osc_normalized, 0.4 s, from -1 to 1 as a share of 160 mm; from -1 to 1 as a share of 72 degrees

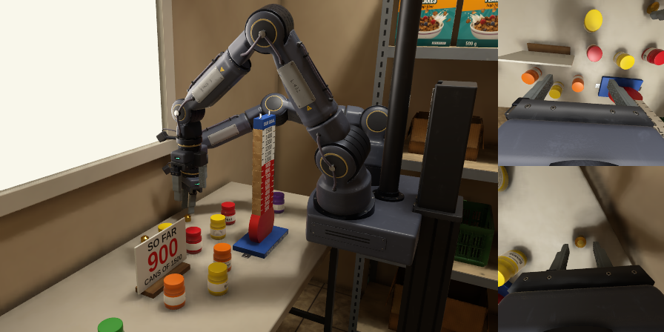R 634 66 50, 6 9 -99, 87 -49 0, 46. L 461 282 222, 0 0 -100, 0 -100 0, 107. Base. Camera -172 1147 626, 44 -85 -30, -89 -47 1

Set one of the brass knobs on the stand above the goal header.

[0.011, 0.018, -0.168, 0.000, 0.000, 0.000, 0.16, 0.000, 0.000, 0.000, 0.000, 0.000, 0.000, -0.95, 0.000, 0.000, 0.000]
